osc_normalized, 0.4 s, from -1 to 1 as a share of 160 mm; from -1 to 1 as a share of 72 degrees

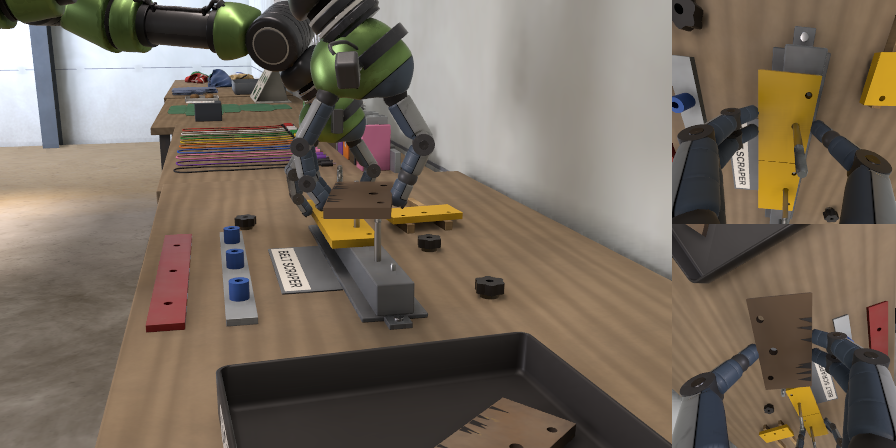R 442 -253 142, 0 1 -100, -96 27 0, 52, tips 0 -34 145, 12 35 147, -12 35 146. L 467 71 57, -3 0 -100, 100 1 -3, 56, tips 0 38 145, 12 -35 147, -12 -35 147. Base. Camera 307 -892 280, 16 95 -25, 98 -17 -1

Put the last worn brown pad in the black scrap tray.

[-0.134, -0.531, -0.046, 0.002, 0.001, -0.185, 0.41, 0.000, 0.000, 0.000, 0.000, 0.000, 0.000, 0.000, 0.000, 0.000, 0.001, -0.001, 0.064, 0.000, 0.000, 0.000, -0.12, 0.000, 0.039, 0.000, 0.000, -0.045, 0.000, 0.000, -0.045, 0.000, 0.000, 0.000, 0.000]
